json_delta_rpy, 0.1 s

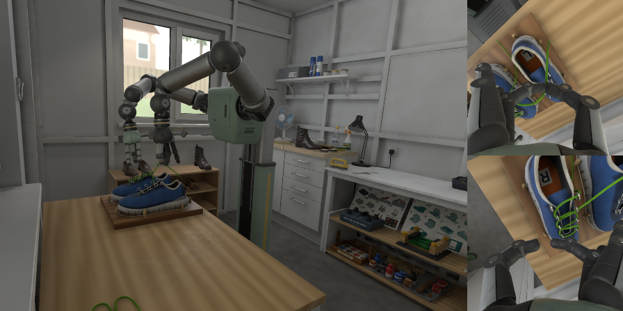R 532 -43 948, -11 21 -97, 29 94 17, 15, tips 0 -18 129, 23 103 129, 0 16 131, -23 95 135. L 477 193 985, -6 11 -99, 63 78 5, 0, tips 0 8 130, 23 -89 140, 0 -5 132, -23 -80 145. Base. Camera 821 1224 1216, -53 -83 -17, -85 53 5

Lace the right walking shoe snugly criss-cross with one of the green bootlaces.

{"right": {"position": {"x": -3.4, "y": -2.5, "z": 2.7}, "rotation": {"roll": 0.6, "pitch": -2.5, "yaw": 9.2}}, "left": {"position": {"x": 3.9, "y": -9.6, "z": 4.2}, "rotation": {"roll": -1.3, "pitch": -0.6, "yaw": 9.7}}}
